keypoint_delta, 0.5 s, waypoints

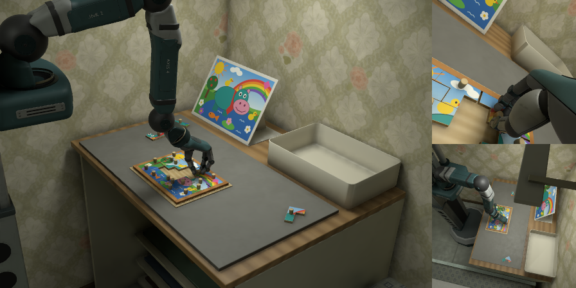R -39 808 1405, 3 100 4, 93 -4 37, 10, tips 15 33 125, 22 58 126, 4 57 125. Camera 850, 1 45 89, 100 -2 0

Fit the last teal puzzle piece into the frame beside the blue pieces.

R487477565485500486512499511t500493500i499510499m500511500
